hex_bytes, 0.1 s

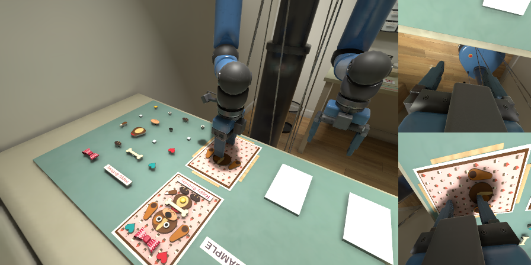R 83 391 463, 0 100 8, -59 7 -80, 57. L 391 369 453, 0 100 0, -80 0 59, 94. Base. Camera 423, 1 59 81, 100 -1 0

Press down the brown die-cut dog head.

7EF7F57E2796847802646800800800800800800007800800800
